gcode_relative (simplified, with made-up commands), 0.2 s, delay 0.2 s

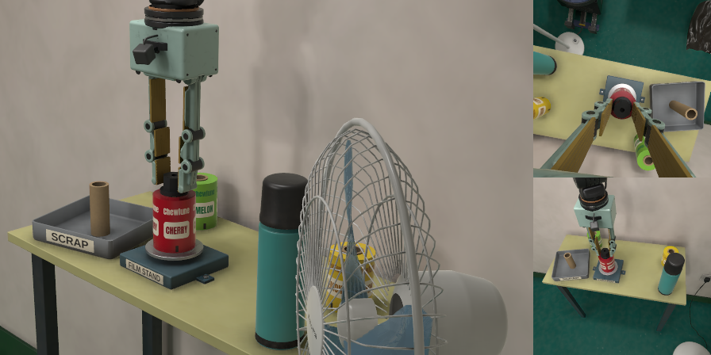R 780 493 167, 0 0 -100, -5 100 0, 46. Camera -95 -478 590, 71 63 -31, 67 -74 3

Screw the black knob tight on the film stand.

G91 G1 X0.0 Y0.0 Z0.0 A0.0 B0.0 C0.0 S27.3
